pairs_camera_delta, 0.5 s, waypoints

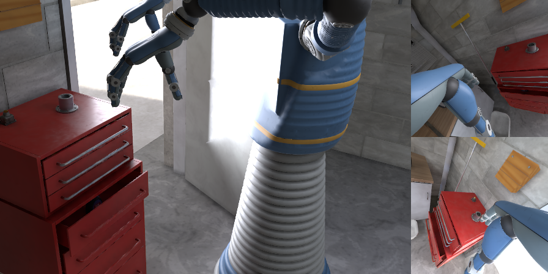R -260 -343 1858, -3 89 46, -99 4 -14, 154, tips 26 -17 196, 37 167 199, 7 168 200, -22 168 194. L -177 -129 1423, -3 89 46, 99 -4 14, 154, tips 27 17 196, 37 -167 198, 7 -168 200, -22 -169 194. Camera 1173, 3 -89 -46

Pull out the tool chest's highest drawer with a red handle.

R: position x=-15 y=+7 z=+1 rotation rx=-2.4 ry=+0.0 rz=+1.0 grip=-26 thumb thumb_x=+0 thumb_y=+19 thumb_z=+2 index index_x=+0 index_y=-18 index_z=+1 middle middle_x=+0 middle_y=-15 middle_z=+0 ring ring_x=+0 ring_y=-15 ring_z=+0 | L: position x=-3 y=+17 z=+20 rotation rx=+2.4 ry=+3.3 rz=+1.9 grip=-26 thumb thumb_x=+0 thumb_y=-19 thumb_z=+2 index index_x=+0 index_y=+18 index_z=+2 middle middle_x=+0 middle_y=+15 middle_z=+0 ring ring_x=+0 ring_y=+15 ring_z=+0
